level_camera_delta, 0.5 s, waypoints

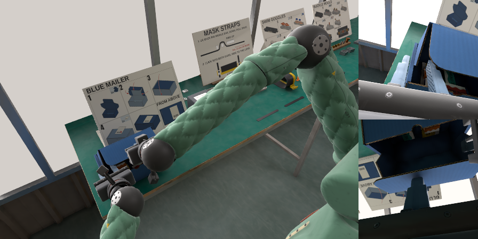R -166 593 571, -44 56 70, -85 0 -53, 0. L -273 648 518, -53 30 79, 82 -3 57, 32. Base. Camera 782, -3 64 77, 100 4 0

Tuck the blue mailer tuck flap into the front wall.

R500500500 L434480475471512483491 B500500500
